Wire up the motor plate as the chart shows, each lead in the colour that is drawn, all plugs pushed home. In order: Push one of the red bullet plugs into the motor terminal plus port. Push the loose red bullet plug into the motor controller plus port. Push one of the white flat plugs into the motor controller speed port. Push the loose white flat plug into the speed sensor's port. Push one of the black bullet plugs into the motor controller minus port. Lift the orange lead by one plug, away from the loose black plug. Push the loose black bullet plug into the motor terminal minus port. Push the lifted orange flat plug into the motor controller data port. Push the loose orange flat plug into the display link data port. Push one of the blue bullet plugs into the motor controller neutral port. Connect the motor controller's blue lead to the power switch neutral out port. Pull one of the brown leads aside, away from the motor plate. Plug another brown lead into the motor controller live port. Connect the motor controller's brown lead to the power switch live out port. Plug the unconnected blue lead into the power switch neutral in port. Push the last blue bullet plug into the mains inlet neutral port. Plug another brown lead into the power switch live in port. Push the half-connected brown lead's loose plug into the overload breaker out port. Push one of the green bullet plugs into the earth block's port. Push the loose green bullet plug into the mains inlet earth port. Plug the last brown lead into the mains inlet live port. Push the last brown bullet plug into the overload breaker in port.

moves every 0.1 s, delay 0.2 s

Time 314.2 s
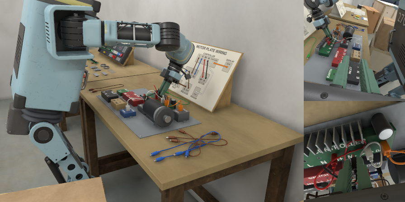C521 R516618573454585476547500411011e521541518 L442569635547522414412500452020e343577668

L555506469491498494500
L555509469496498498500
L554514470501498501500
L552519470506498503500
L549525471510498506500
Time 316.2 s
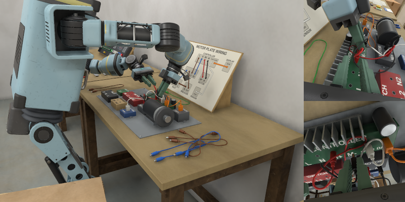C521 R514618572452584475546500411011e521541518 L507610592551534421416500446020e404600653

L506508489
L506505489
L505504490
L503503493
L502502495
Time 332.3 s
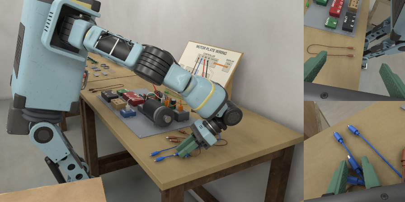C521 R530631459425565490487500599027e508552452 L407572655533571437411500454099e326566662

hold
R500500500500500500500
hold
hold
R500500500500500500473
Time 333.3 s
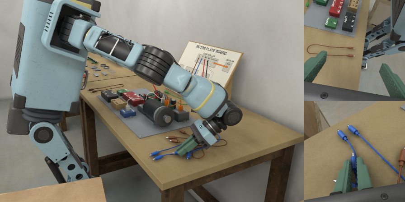C521 R530631459425565490487500599011e508552452 L407572655533571437411500454099e326566662

hold
R496494497500500498500
R491488493499500496500
R485486488498501494500
R480487485497501493500
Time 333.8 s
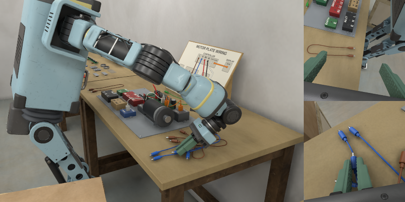C521 R528629458426567490487500599011e507551450 L408572655532571437411499454099e326566662

R479485485495501492500
R481481487495501491500
R484470488494501489500
R485460488493501487500
R480457485492501484500
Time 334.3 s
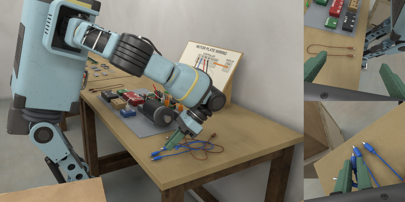C521 R518620450438577485489510599011e493541433 L408572655533571437411499454099e326566662

R473457482492501482500
R472455481491501481500e437487476
R476451482490502480500e439482483
R484446486490501479500e447470491
R491442488490500479500e454460499
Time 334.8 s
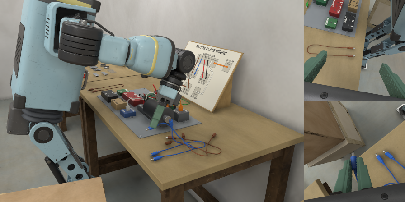C521 R506595441467590473498528596011e464530417 L407572655533571437411500454099e326566662

R497445491491500480500e459459504
R500449493493499481500e463468506
R503452494494499481500
R505455495494499481500
R509457496494498481500
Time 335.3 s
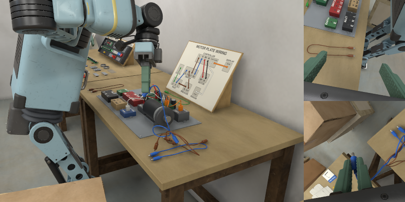C521 R503565436503591458513542590011e438512417 L407572655533571437411500454099e326566662

R513457497495498481500e485504501
R520459501497497481500e496507499
R527462506499496481500
R532468511500496482500
R533473516501496483500
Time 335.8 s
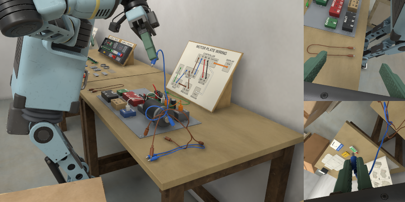C521 R510542435536580452525542587011e428512417 L407572655533571437411499454099e326566662

R534476520502495484500
R535478523503495484500e529507497
R537479526504495484500e534509498
R539479529505494483500e536508501
R538482531505494484500e535508502
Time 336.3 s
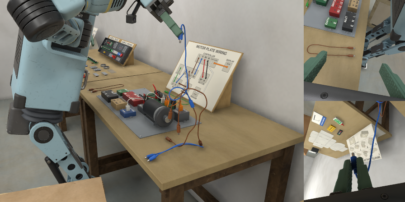C521 R528527445563566459529530591011e440514416 L407572655533571437411499454099e326566662

R535485532505494485500e535509503
R529489527505495488500e529509503
R523492522505496490500e522506504
R519495519504496492500e519507504
R516496519503496493500
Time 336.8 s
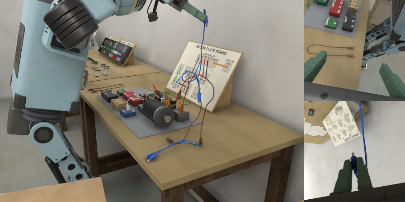C521 R548519462583549473525512596011e462519418 L408572655532571437411499454099e326566662

R514497518503497494500
R512498515503498496500
R507498509502498497500
hold
hold
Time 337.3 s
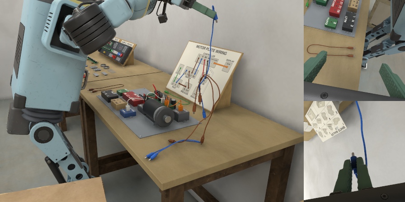C521 R555517470588543479521505598011e470522420 L408572655532571437411499454099e326566662

hold
R501501500
hold
hold
hold
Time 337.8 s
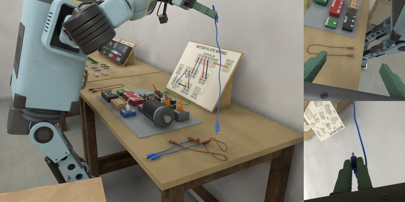C521 R555517471588542480520504598011e469522420 L407572655533571437411499454099e326566662

hold
hold
hold
hold
hold
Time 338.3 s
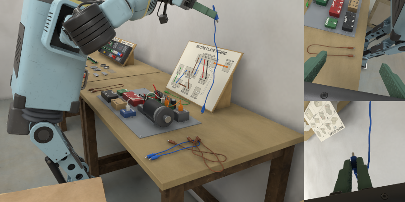C521 R555517471588542480520505598011e470522420 L407572655533571437411499454099e326566662

hold
hold
hold
hold
hold
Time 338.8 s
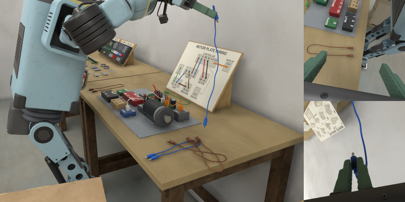C521 R555517471588542480520505598011e470522420 L407572655533571437411499454099e326566662

hold
hold
hold
hold
hold
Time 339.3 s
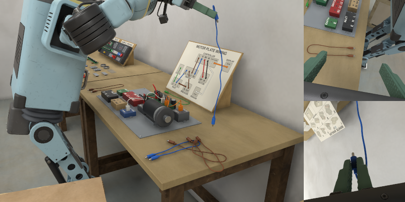C521 R555517471588542480520505598011e470522420 L407572655533571437411499454099e326566662

hold
hold
hold
hold
hold
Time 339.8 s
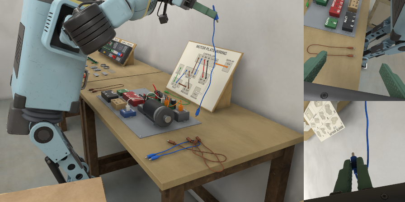C521 R555517471588542480520505598011e470522420 L407572655533571437411499454099e326566662

hold
hold
hold
hold
hold
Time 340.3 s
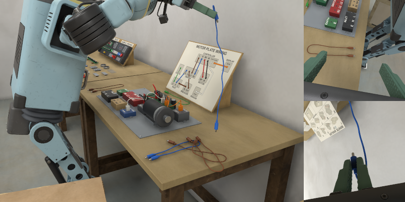C521 R555517471588542480520505598011e470522420 L407572655533571437411499454099e326566662

hold
hold
hold
hold
hold
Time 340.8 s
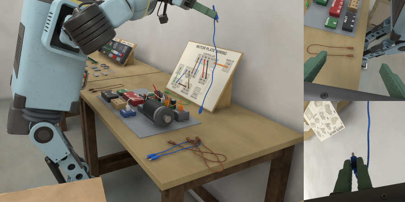C521 R555517471588542480520505598011e470522420 L407572655533571437411499454099e326566662

hold
hold
hold
hold
hold
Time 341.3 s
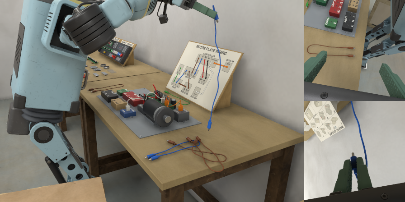C521 R555517471588542480520505598011e470522420 L407572655533571437411499454099e326566662

hold
hold
hold
hold
hold
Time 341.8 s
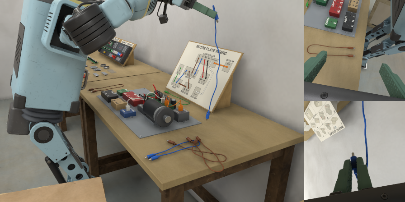C521 R555517471588542480520505598011e470522420 L407572655533571437411499454099e326566662

hold
hold
hold
hold
hold
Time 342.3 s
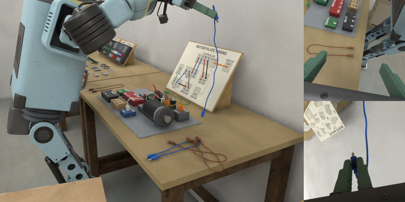C521 R555517471588542480520505598011e470522420 L407572655533571437411499454099e326566662

hold
hold
hold
R504500508502499499500
R509500517504498497500
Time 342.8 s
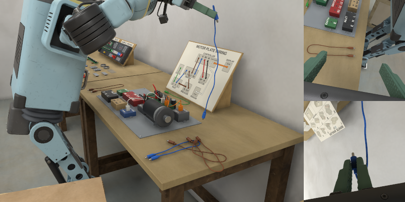C521 R555517471588542480520505598011e470522420 L407572655533571437411499454099e326566662

R512500521505498496500
R511500523506498496500
R510500524506497496500
R511501525506497495500
R516502532508497494500
